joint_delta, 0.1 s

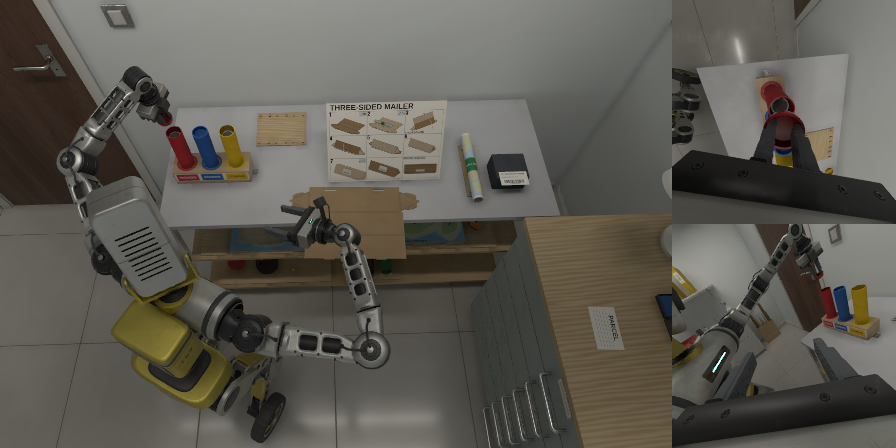R joints 111 75 -96 118 -10 56 -55, 339 -122 373, -9 97 -21, 97 4 -24, 80. L joints 117 55 -92 71 90 -104 115, 514 415 327, 19 8 -98, 96 18 20, 21. Torso joints 337. Base. Camera -166 -573 1508, 43 23 -87, 47 -88 0

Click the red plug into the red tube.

L476503499501494524498503 B500500500
